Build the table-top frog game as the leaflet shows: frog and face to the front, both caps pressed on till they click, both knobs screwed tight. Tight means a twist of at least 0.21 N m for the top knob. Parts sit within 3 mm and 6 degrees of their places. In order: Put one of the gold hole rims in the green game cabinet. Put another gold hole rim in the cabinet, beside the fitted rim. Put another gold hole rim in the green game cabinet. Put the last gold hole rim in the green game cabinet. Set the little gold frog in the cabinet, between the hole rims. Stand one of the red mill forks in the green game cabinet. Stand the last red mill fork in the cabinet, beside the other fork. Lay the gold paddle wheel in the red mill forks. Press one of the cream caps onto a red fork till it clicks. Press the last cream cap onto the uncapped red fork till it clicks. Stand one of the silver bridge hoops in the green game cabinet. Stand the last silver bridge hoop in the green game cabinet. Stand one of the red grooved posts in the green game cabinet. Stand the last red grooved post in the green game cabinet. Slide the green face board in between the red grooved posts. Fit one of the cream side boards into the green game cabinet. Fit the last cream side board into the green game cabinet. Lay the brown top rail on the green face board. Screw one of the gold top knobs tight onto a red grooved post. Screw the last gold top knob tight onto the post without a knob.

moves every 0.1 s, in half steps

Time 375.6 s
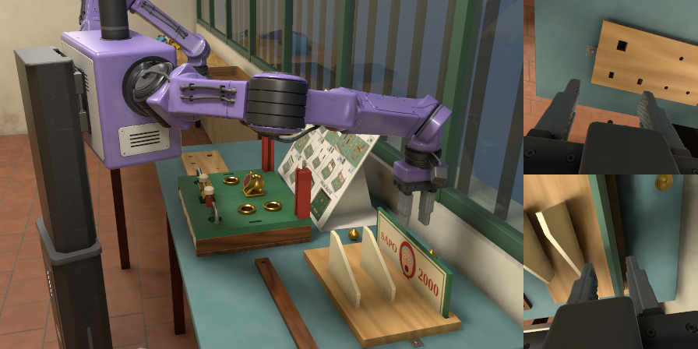C522 R578629489500600500596500526036e506554450 L449624675500600500532500405069e381520664

R506580501
R504568502
R502554501
R500530500
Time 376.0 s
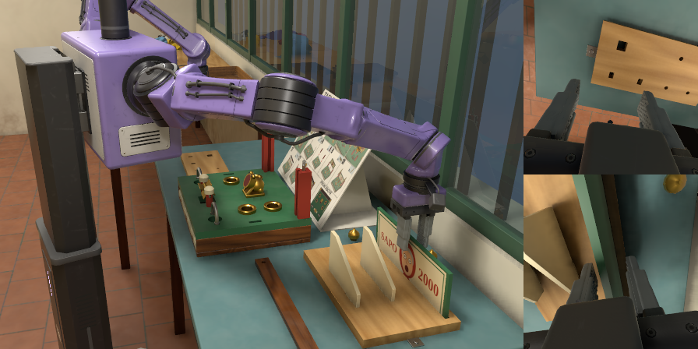C522 R578641489500600500596500526036e509555453 L449624675500600500532500405069e381520664

R500512500
hold
R500500500500500500465
hold
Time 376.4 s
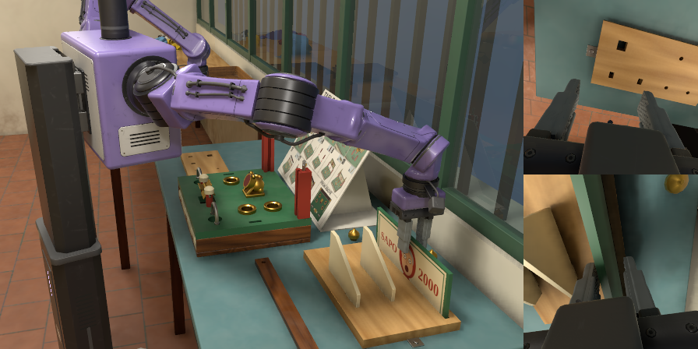C522 R578642489500600500596500526015e509556453 L449624675500600500532500405069e381520664

hold
hold
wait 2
R499482502
R499460502
